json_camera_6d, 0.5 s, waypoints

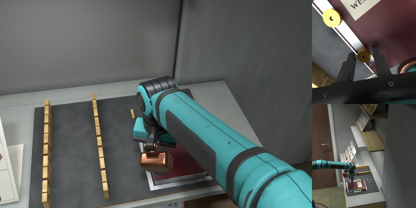R -4 141 857, -4 71 71, 98 15 -9, 34. Base. Camera 1572, 5 -70 -71
{"arm": {"position": [-0.004, 0.141, 0.857], "rotation": [0.176, -0.690, 0.702, 0.983, 0.155, -0.094], "gripper": 0.034}, "base": [0.000, 0.000, 0.000]}

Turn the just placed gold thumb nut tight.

{"arm": {"position": [-0.004, 0.141, 0.857], "rotation": [0.449, -0.620, 0.643, 0.892, 0.345, -0.290], "gripper": 0.016}, "base": [0.000, 0.000, 0.000]}
